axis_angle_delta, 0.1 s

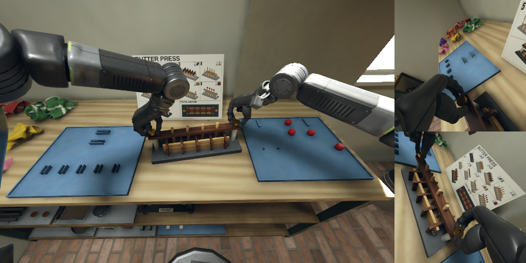R 582 -95 122, -1 0 -100, 67 74 -1, 18, tips 14 30 124, 25 63 126, 6 62 125, -10 41 58, -21 41 52. L 503 213 122, 0 0 -100, 14 -99 0, 19, tips 15 -29 124, 24 -64 125, 6 -62 125, -10 -40 58, -21 -39 52. Base. Head 6 37. Camera 156 8 497, 69 8 -72, 10 -99 -2

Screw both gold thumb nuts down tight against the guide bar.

right position: -0.1 0.0 0.0; rotation: -0.02 -0.02 -1.00 23.5; gripper: 0.3; thumb: 0.3 1.6 -0.5; index: -0.3 -1.1 -0.4; middle: 0.0 -0.7 -0.3; ring: -0.1 0.1 -0.1; little: 0.0 0.0 -0.1
left position: 0.0 0.0 0.1; rotation: 0.00 0.00 -1.00 23.5; gripper: 0.4; thumb: 0.0 -1.1 -0.3; index: -0.1 0.7 -0.2; middle: 0.0 0.3 -0.1; ring: 0.0 0.0 0.0; little: 0.0 -0.1 -0.1
